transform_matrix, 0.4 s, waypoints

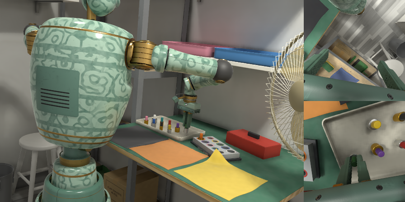R 430 -365 59, 0 1 -100, 50 87 1, 13. L 341 169 232, 0 0 -100, 0 100 0, 110. Base. Camera -1096 -669 519, 93 30 -22, 33 -94 8
right matrix: -0.866 0.501 -0.002 0.430 0.501 0.865 0.014 -0.365 0.008 0.011 -1.000 0.059; gripper: 0.013
left matrix: -1.000 -0.001 -0.001 0.341 -0.001 1.000 0.000 0.169 0.001 0.000 -1.000 0.232; gripper: 0.110
base: 0.000 0.000 0.000

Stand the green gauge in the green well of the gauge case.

right matrix: -0.866 0.500 -0.002 0.419 0.500 0.866 0.014 -0.381 0.008 0.011 -1.000 0.106; gripper: 0.000
